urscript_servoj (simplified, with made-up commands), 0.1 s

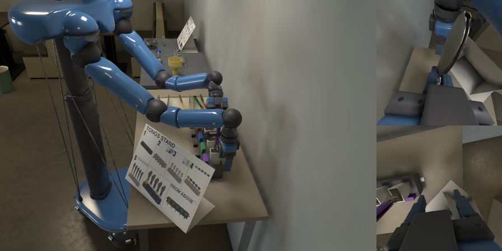R joints 12 53 52 0 -105 -27, 693 -352 216, 0 0 -100, 25 -97 0, 71. L joints -25 44 70 37 -80 -46, 650 -199 301, 18 -74 -65, -97 -24 0, 15. Torso joints 717. Base. Camera 623 -1194 992, -9 81 -58, 99 14 4
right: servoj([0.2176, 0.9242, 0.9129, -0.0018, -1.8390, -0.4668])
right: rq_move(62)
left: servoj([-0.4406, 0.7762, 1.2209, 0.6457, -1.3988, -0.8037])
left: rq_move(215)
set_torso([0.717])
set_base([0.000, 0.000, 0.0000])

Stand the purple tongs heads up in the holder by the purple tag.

right: servoj([0.2174, 0.9230, 0.9162, -0.0019, -1.8407, -0.4666])
left: servoj([-0.4396, 0.7747, 1.2213, 0.6463, -1.3983, -0.8052])
left: rq_move(235)
set_base([0.000, 0.000, -0.0004])
